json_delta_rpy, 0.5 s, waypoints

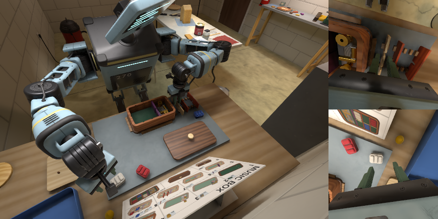R 665 -277 119, -2 0 -100, 56 -83 -1, 54. L 389 171 58, 0 0 -100, 0 100 0, 21. Base. Camera 880 -180 681, -57 31 -76, 45 89 3

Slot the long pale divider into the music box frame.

{"right": {"position": {"x": -0.1, "y": -0.2, "z": -0.1}}, "left": {"position": {"x": 0.2, "y": 0.1, "z": -20.5}, "rotation": {"roll": 0.0, "pitch": -0.1, "yaw": 0.0}}}
